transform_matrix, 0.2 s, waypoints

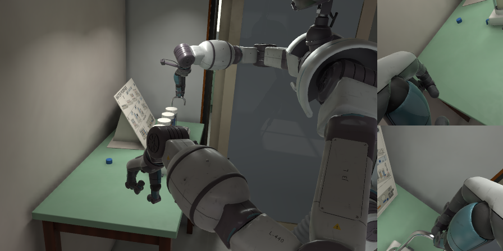R 623 -544 248, 1 -5 -100, 13 -99 6, 0, tips 20 52 153, 29 65 155, 5 64 154. L 560 252 134, 0 0 -100, -85 53 0, 22, tips 24 -29 136, 24 -89 140, 9 -54 93. Base. Camera 315 1028 663, 15 -93 -34, -98 -18 6
right matrix: 0.991 0.135 0.012 0.623 0.135 -0.989 -0.054 -0.544 0.004 0.056 -0.998 0.248; gripper: 0.000; thumb: 0.020 0.052 0.153; index: 0.029 0.065 0.155; middle: 0.005 0.064 0.154
left matrix: -0.531 -0.847 0.001 0.560 -0.847 0.531 -0.002 0.252 0.001 -0.002 -1.000 0.134; gripper: 0.022; thumb: 0.024 -0.029 0.136; index: 0.024 -0.089 0.140; middle: 0.009 -0.054 0.093
base: 0.000 0.000 0.000

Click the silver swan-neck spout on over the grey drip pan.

right matrix: 0.991 0.137 0.006 0.623 0.137 -0.989 -0.053 -0.545 -0.002 0.053 -0.999 0.239; thumb: 0.022 0.055 0.152; index: 0.029 0.060 0.153; middle: 0.005 0.063 0.154
left matrix: -0.531 -0.847 0.000 0.562 -0.847 0.531 -0.001 0.251 0.001 0.000 -1.000 0.134; gripper: 0.062; thumb: 0.025 0.003 0.154; index: 0.021 -0.124 0.154
